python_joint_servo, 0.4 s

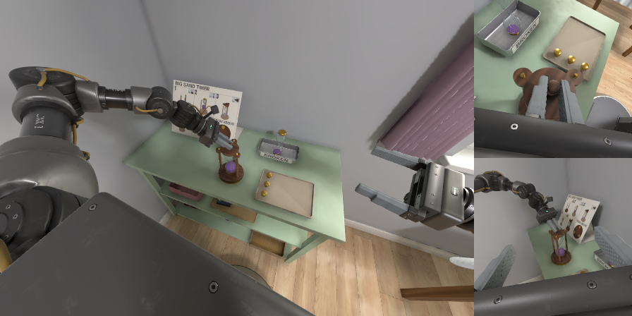R joints 32 45 -7 137 -54 10 -99, 426 -134 1184, 25 97 -7, 97 -24 8, 110. L joints 102 65 -119 112 -25 14 -106, 527 268 1001, 30 -69 -66, -92 -40 0, 16. Torso joints 758. Camera 120 34 1451, 59 29 -75, 44 -90 0
right.servo_j([0.567, 0.788, -0.114, 2.398, -0.936, 0.178, -1.728])
right.gripper.move(0.110)
left.servo_j([1.780, 1.134, -2.078, 1.961, -0.432, 0.248, -1.845])
left.gripper.move(0.016)
torso.move(0.758)

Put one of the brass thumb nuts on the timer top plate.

left.servo_j([1.778, 1.133, -2.078, 1.960, -0.431, 0.247, -1.846])
left.gripper.move(0.040)
